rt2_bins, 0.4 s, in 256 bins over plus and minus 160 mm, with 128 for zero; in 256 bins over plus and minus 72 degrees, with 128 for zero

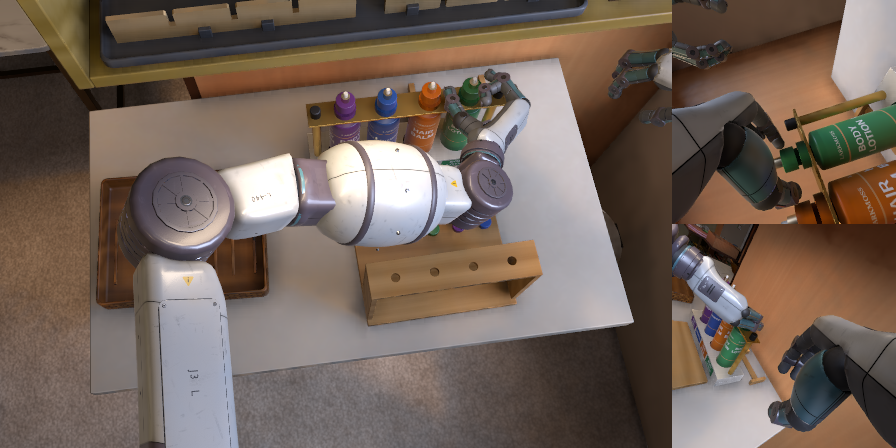R 738 -469 269, 23 21 -95, 70 65 31, 44, tips 21 26 153, 30 90 155, 6 91 154. L 824 -227 227, 92 25 -31, -28 96 -5, 36, tips 21 -19 153, 21 -96 154, 9 -55 93. Base. Camera 263 77 1195, 33 -4 -94, -13 -99 0

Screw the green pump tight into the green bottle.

0 140 152 127 123 129 149 160 128 128 128 128 128 128 128 128 128 110 122 143 130 132 115 179 128 128 128 128 128 128 128 128 128 128 128 128
